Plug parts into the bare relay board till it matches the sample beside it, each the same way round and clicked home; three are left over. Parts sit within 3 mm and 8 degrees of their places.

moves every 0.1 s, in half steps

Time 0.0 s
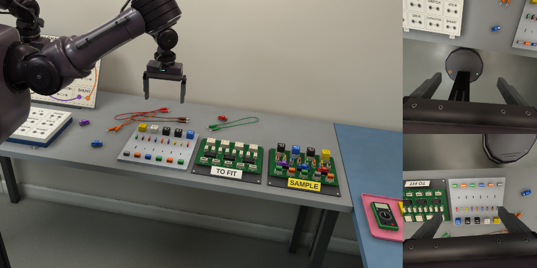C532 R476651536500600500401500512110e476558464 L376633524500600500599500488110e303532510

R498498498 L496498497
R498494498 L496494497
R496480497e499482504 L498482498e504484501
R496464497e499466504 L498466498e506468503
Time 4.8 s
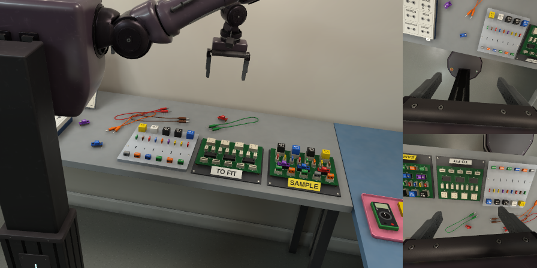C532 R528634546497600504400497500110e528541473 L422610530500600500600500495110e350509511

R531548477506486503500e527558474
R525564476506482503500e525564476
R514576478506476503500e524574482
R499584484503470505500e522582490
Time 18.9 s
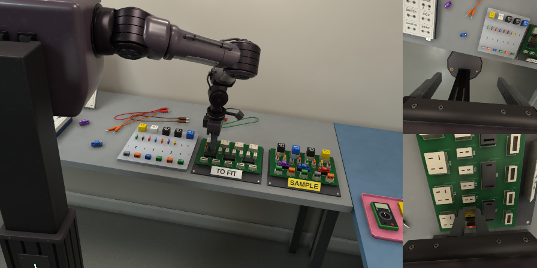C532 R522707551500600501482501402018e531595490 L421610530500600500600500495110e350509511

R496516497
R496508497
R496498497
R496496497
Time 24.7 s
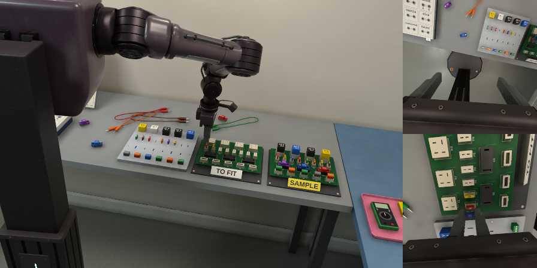C532 R518699552500600500483500402018e532593490 L422610530500600500600500495110e350509511

R581502480
R555510486
R528516491
R509512496
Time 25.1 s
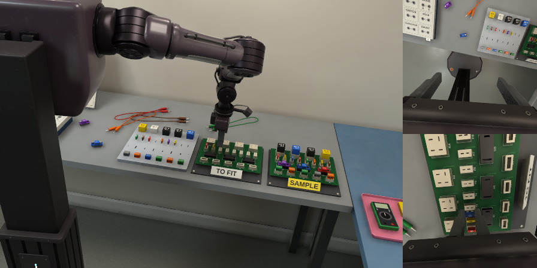C532 R529702550500600500483500402018e533592487 L422610530500600500600500495110e350509511

hold
hold
hold
R498504498
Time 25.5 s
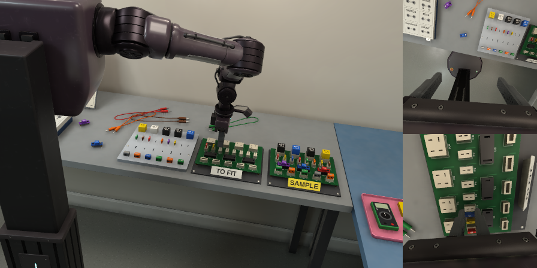C532 R529703550500600500483500402018e533592487 L422610530500600500600500495110e350509511

R496510497500502500500
R496512497
R498510500
R498512500e496502511
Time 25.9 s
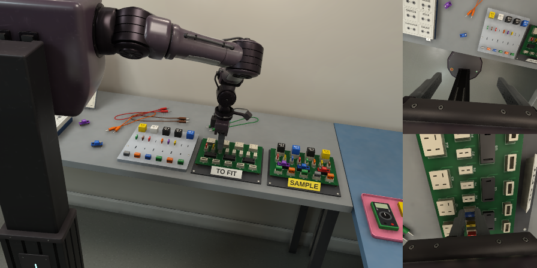C532 R529705550500600500482500402018e532594488 L422610530500600500600500495110e350509511

R496516497
R496522497
R496526497500500500500
hold
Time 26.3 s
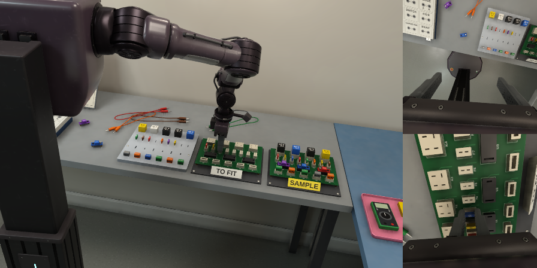C532 R529707550500600500482500402018e532594489 L421610530500600500600500495110e350509511

hold
R496508497
R496498497
R496496497
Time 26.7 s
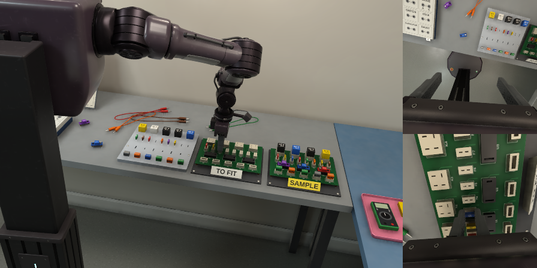C532 R529707550500600500482500402018e532594489 L422610531500600500600500495110e351509512

hold
hold
hold
R496496497500500500511
hold
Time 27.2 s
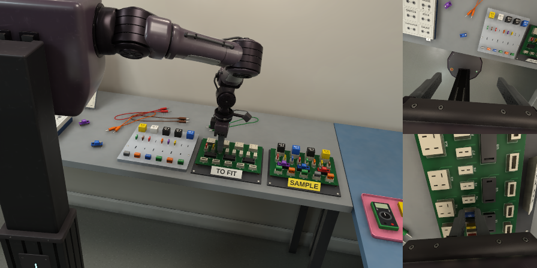C532 R529707550500600500482500402018e532593489 L422610531500600500600500495110e350509511

hold
hold
R498496498
hold
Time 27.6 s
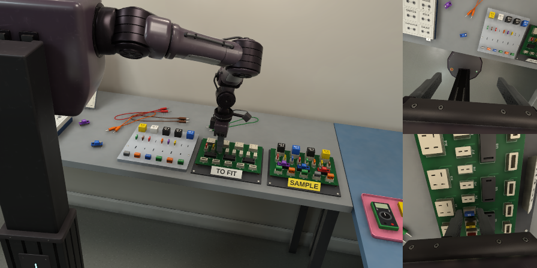C532 R529706549500600500482500402029e532593489 L422610530500600500600500495110e350509511

R498496498
R496484499
R487470502
R456472508
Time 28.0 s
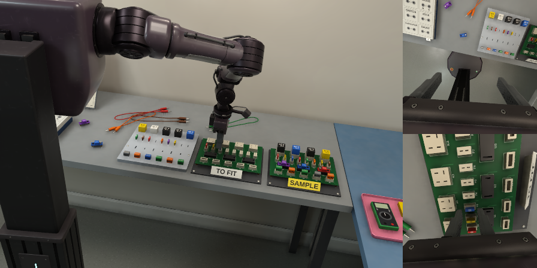C532 R527703550500600500482500402029e533592488 L422610530500600500600500495110e350509511

R423484512
R401492519
R394496522
R393500521
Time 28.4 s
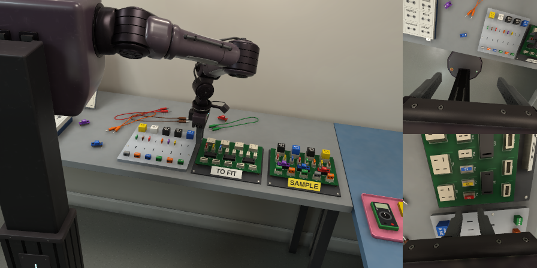C532 R506701554500600500482500402029e530595493 L422610531500600500600500495110e350509511

R393500521
R393500521e470526554
R393498521
R393498521
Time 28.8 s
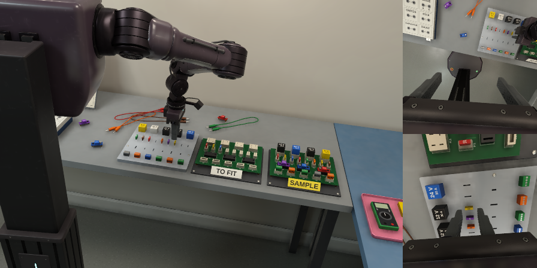C532 R483702559500600500482500402029e524601503 L422610530500600500600500495110e350509511

R393500519
R399502518
R412504517500498500500
R441514512
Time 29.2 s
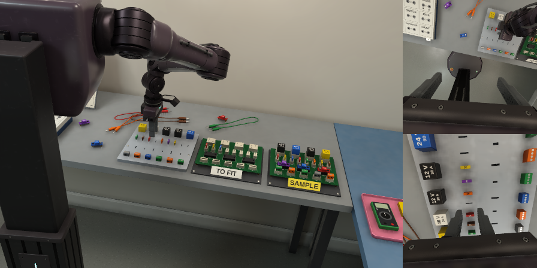C532 R462703563500600500483500402029e513608514 L422610531500600500600500495110e350509511

R467520504
R486514499
hold
hold
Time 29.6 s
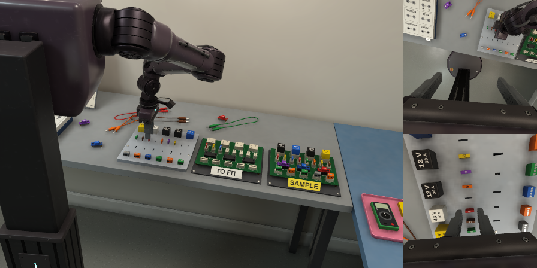C532 R460705563500600500483500402029e510610516 L422610530500600500600500495110e350509511

hold
R498508498
R498518498
R498520498
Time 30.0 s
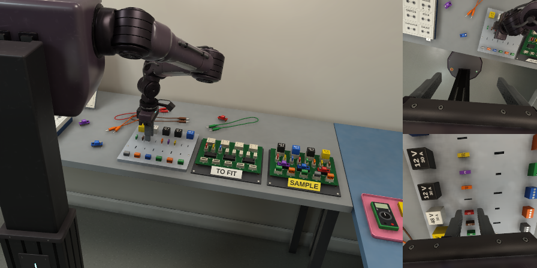C532 R460708563500600500483500402029e509611516 L422610530500600500600500495110e350509511

R500516500
hold
hold
R498498498500500500471
hold
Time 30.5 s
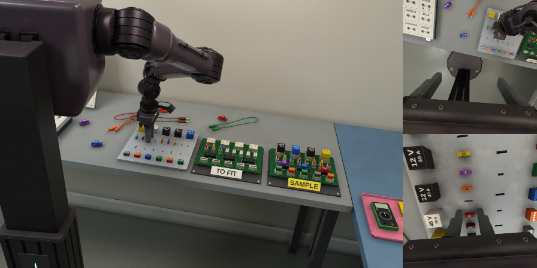C532 R460710563500600500483500402029e509612516 L422610530500600500600500495110e350509511

hold
hold
hold
hold
R498496500
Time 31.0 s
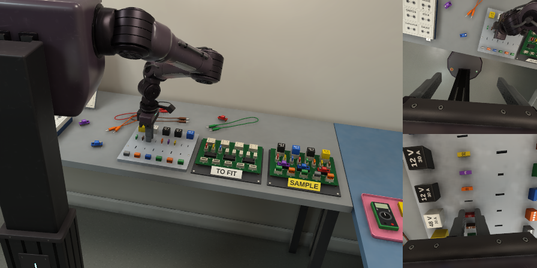C532 R460710563500600500483500402018e509612516 L422610530500600500600500495110e350509511

R498482498
R501466496
R521452494
R547450488
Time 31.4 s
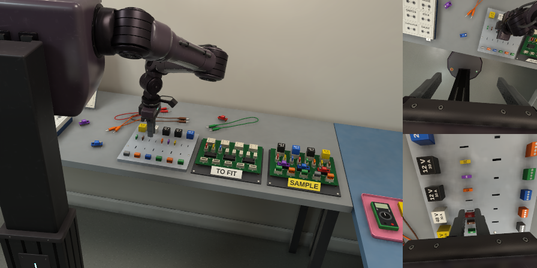C532 R463702563500600500483500402018e512609515 L422610531500600500600500495110e350509511

R577466481
R596486477
R602496474e545466451
R602498476
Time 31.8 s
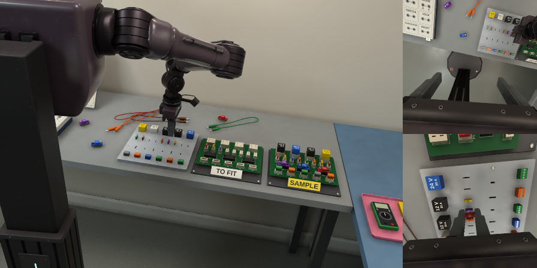C532 R485699558500600500483500402018e523602505 L422610530500600500600500495110e350509511

R602498478
R602498476
R602498476
R602498476
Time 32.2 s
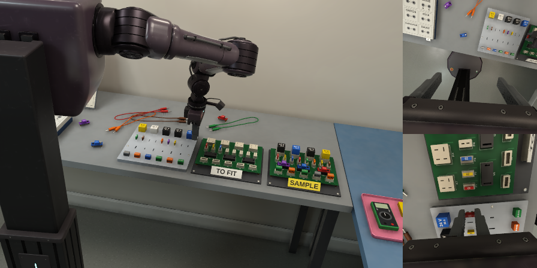C532 R507699554500600500483500402018e530595494 L422610530500600500600500495110e350509511

R604498474
R600498475
R593500478
R581502480
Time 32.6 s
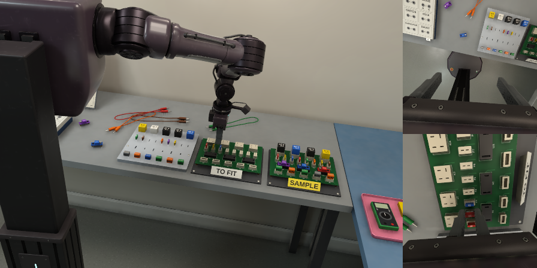C532 R529700549500600500483500402018e533591487 L422610530500600500600500495110e350509511

R555510486
R530516491
R511512496
hold
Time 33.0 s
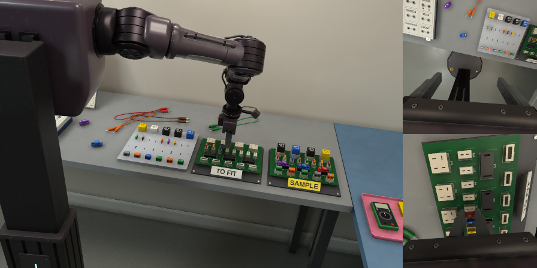C532 R536702548500600500483500402018e533591486 L422610531500600500600500495110e350509511

hold
hold
R498504498502502498500
R498510498
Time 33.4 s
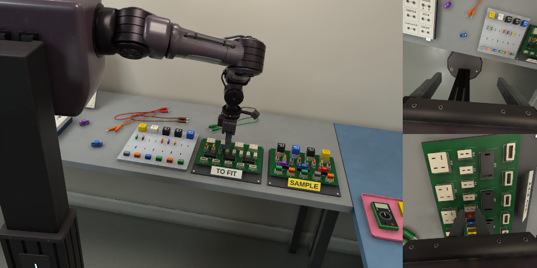C532 R536703548500600501482501402018e533592486 L422610530500600500600500495110e350509511

R499512496
R498510498
R498512500
R496516499
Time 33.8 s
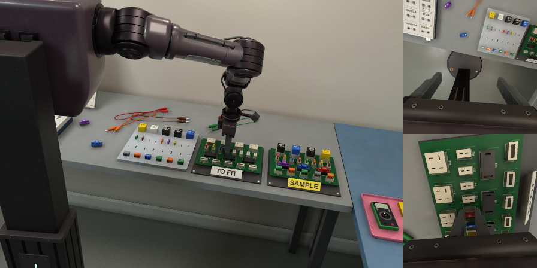C532 R536705548501600501482501402018e533593487 L422610530500600500600500495110e350509511

R496522497
R496526497
R496524497
R496518497
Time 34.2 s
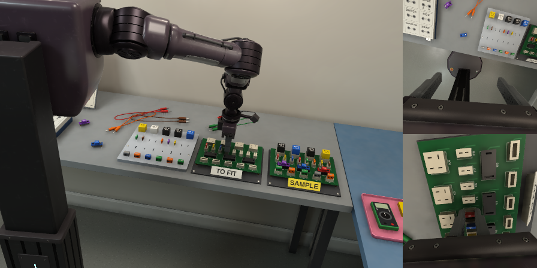C532 R536707548501600501482501402018e532594488 L421610530500600500600500495110e350509511

R496508497
R496500497
R496496497
hold
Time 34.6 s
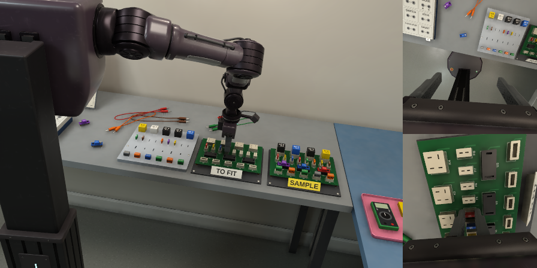C532 R536707548500600501482501402018e533593487 L422610531500600500600500495110e350509511

hold
hold
R496496497500500500511
hold
hold
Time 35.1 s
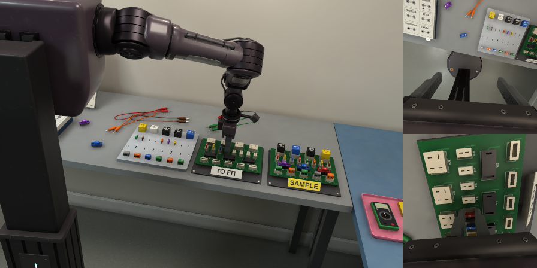C532 R536707548500600501482501402018e533593487 L422610531500600500600500495110e350509511

hold
hold
hold
R498496498
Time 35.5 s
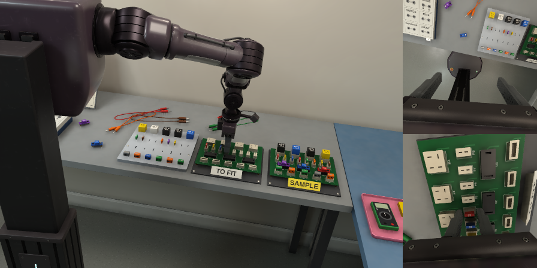C532 R536706548500600501482501402029e533593487 L422610530500600500600500495110e350509511

R496484499
R488472500
R460472507
R428482514e498498514
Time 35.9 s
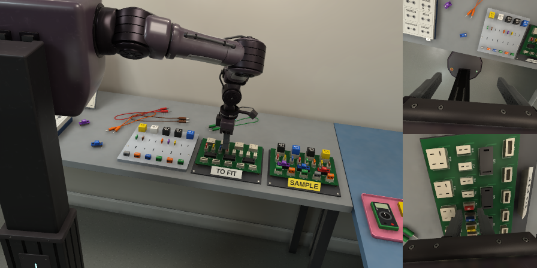C532 R532702549500600500482501402029e533592486 L422610530500600500600500495110e350509511

R407492518
R399496520
R394498522
R395500520
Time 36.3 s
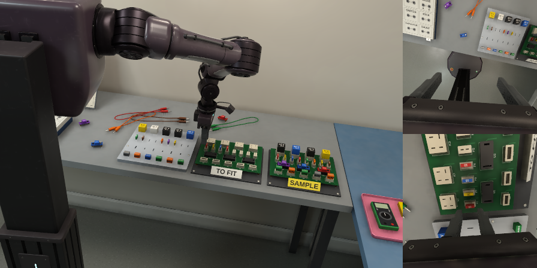C532 R511701553501600501482501402029e531594492 L422610531500600500600500495110e350509511

R395500520
R395498520
R397498520
R395498520
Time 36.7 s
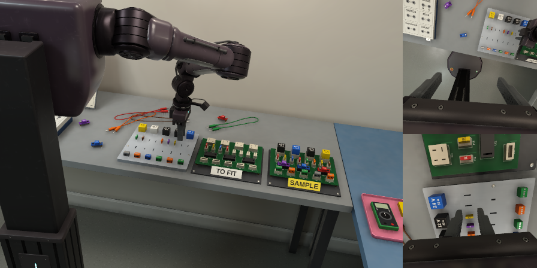C532 R488702558500600501482501402029e525601501 L422610530500600500600500495110e350509511

R395500520e455526559
R397500520
R397498520
R397500520
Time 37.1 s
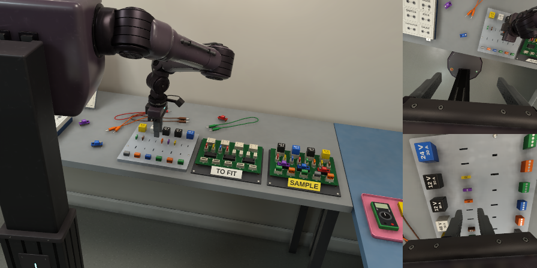C532 R465702562500600500482500402029e514607513 L422610531500600500600500495110e350509511

R405502517
R416504515
R443512510
R471518505
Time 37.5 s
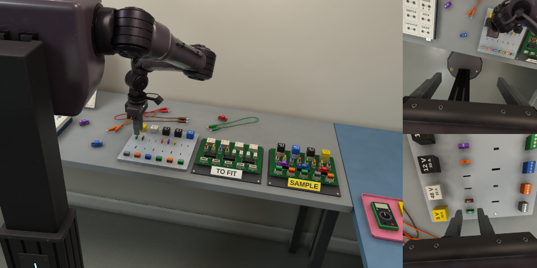C532 R448703566501600500482500402029e502612521 L421610531500600500600500495110e350509511

R488514500
hold
hold
hold
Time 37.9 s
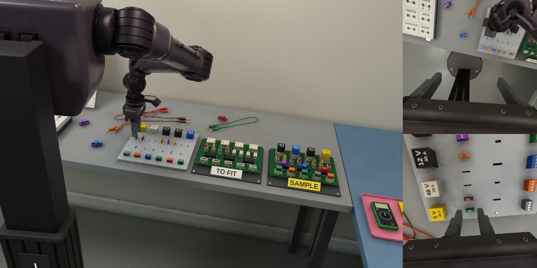C532 R447705566500600500482500402029e501613522 L422610530500600500600500495110e350509511

R500510498
R501520496498498500500
R501520496
R498514498
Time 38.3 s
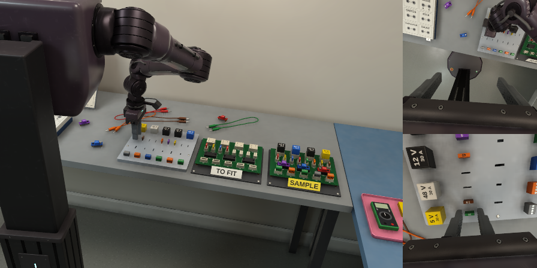C532 R447709566500600499483500402029e500614522 L422610530500600500600500495110e350509511

R498508498
hold
hold
R498498500502500500471
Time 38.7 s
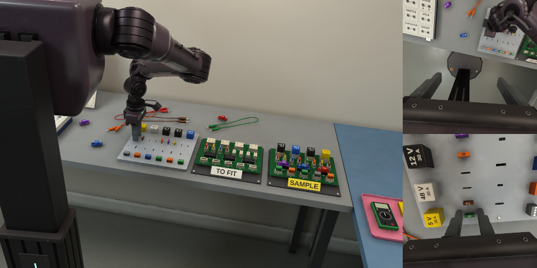C532 R447710566500600500483500401029e500614522 L422610530500600500600500495110e350509511

hold
R498498498
hold
hold
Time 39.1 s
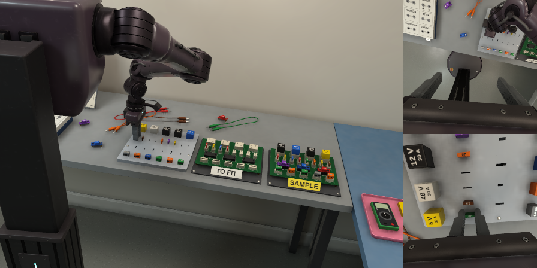C532 R447710566500600500483500401018e500614521 L422610530500600500600500495110e350509511

hold
R498496498
R498484498
R500468498
R519452493
